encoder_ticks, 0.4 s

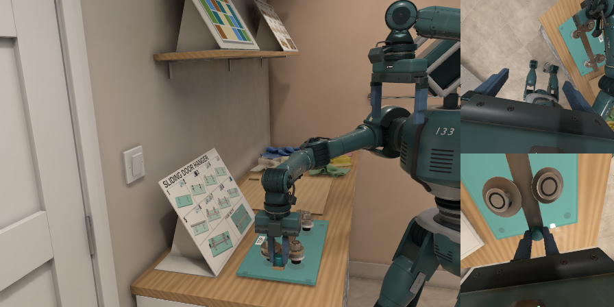R joints 83 -1 -80 40 -101 90 -8, 599 -19 66, 1 2 -100, -74 67 1, 23. L joints 156 25 -123 83 -35 102 -135, 388 148 434, 0 0 -100, 0 -100 0, 110. Torso joints 382. Base. Camera 1065 803 570, -38 -90 -23, -92 40 -5
2993,2033,1133,2502,894,3072,1962,23,3822,2337,645,2992,1654,3205,517,110,382,0,0,2048

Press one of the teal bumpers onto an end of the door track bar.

2999,2036,1135,2508,898,3083,1966,14,3823,2337,646,2991,1655,3206,517,110,381,0,0,2048
